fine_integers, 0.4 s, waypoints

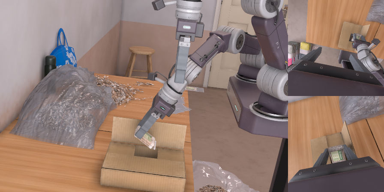R 485 229 148, 49 -3 -87, -1 -100 3, 57. L 389 402 414, 0 0 -100, 0 -100 0, 110. Camera 427 1375 685, 5 -94 -34, -99 -9 10
48463,22868,14793,30072,0,7845,5745,38920,40165,41356,31404,0,-33,11000

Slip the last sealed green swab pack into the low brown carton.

48680,22689,13793,30074,33,7946,5538,38876,40138,41392,31412,0,-16,11000
